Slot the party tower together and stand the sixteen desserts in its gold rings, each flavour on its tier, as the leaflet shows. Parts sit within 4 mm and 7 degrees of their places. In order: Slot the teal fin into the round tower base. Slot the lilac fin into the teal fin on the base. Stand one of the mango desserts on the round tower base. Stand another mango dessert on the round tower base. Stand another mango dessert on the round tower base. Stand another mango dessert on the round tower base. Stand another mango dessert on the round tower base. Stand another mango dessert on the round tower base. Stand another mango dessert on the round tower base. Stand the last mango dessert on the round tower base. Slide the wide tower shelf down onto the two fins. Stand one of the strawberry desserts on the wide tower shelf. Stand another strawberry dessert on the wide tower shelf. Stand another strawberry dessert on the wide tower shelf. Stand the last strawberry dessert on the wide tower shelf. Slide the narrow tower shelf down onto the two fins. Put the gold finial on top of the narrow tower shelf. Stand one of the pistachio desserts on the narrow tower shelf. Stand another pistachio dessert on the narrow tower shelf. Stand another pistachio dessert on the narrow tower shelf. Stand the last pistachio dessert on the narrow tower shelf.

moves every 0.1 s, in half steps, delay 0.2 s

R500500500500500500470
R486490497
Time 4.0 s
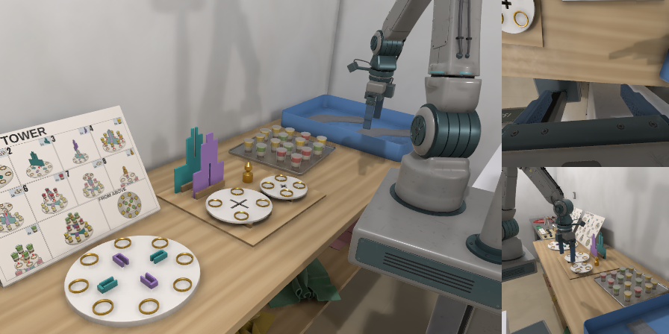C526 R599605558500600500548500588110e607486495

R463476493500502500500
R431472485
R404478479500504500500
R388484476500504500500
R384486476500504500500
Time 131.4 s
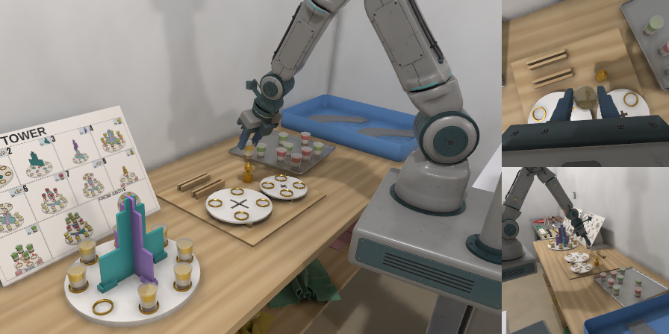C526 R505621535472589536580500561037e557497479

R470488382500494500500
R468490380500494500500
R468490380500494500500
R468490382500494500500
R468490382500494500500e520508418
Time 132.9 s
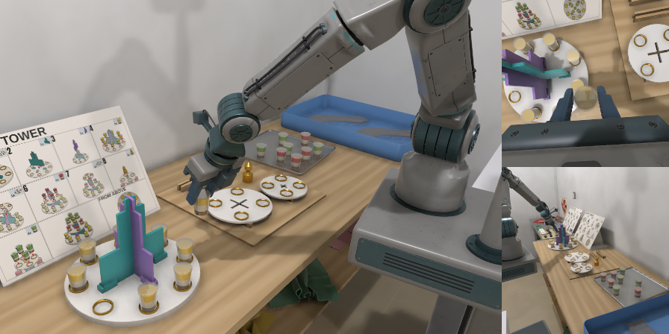C526 R480616447468589533571500571037e565506418

R437520398500490500500
R427528407500490500500
R418536421500490500500
R410548442500490500500
R405558457498490500500
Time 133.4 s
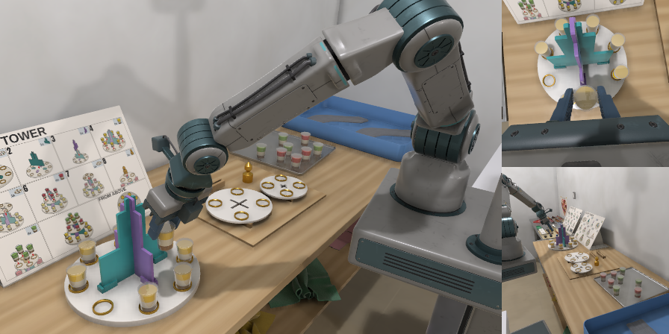C526 R464621421466589530566499575037e559519407

R402566469498492502500
R408564474498494502500
R441542484
hold
R498498502
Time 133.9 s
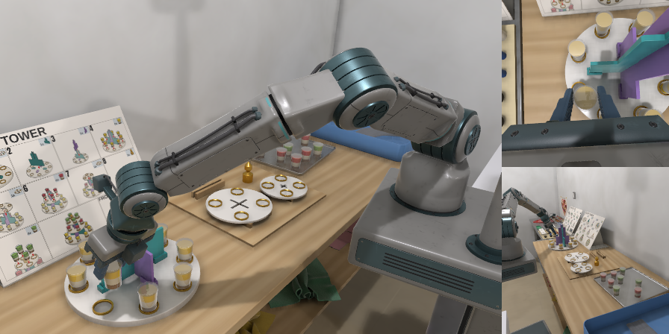C526 R441635411465589528561500579037e541542407

hold
hold
hold
hold
R500496502
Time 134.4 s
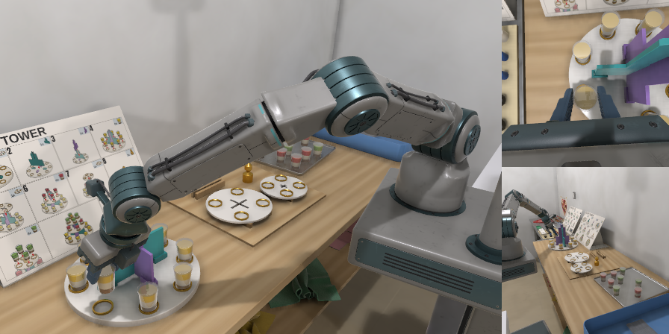C526 R440636411464589527561500579037e539545408

hold
hold
hold
hold
R488520495500498500500
R475538492500496500500
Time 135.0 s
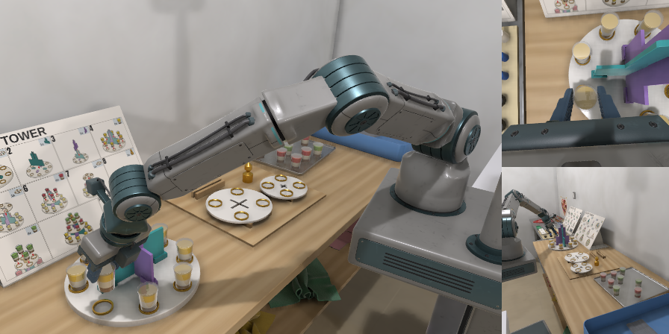C526 R440636411464589527561500579037e539544408

R480536495
R490514499
hold
hold
hold
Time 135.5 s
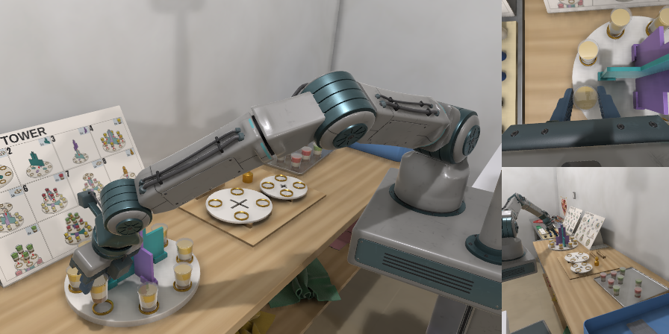C526 R436641410464589527560500580037e536551409

hold
R504512504
R504526506
R504536504
R502532502
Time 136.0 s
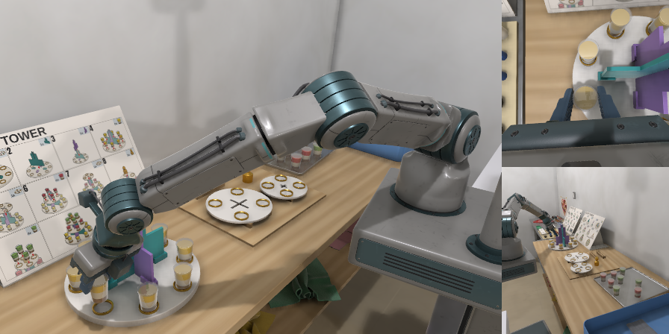C526 R437642410463589527559500580037e536551409

R502522500
hold
hold
R500502500500500500511
hold
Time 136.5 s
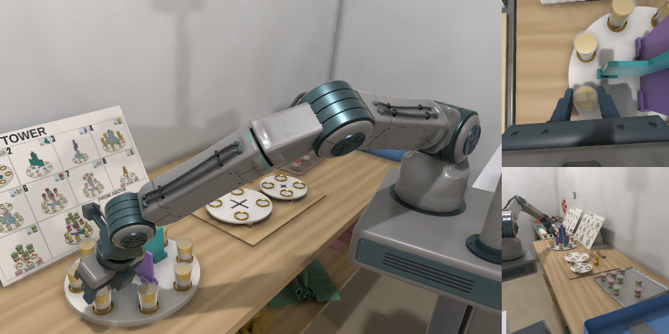C526 R437648411463589527560500580037e535554408

hold
hold
hold
hold
R502470500500500498500
R506438502
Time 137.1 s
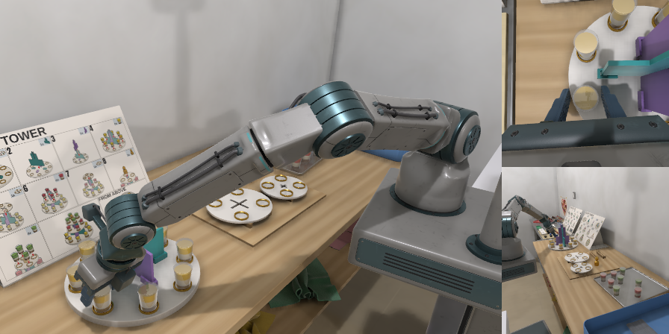C526 R437648411463589527560500580048e535554408

R524410502496500496500
R548408505493502492500
R575418511491502489500
R592440524491502487531
R592468550489502485500
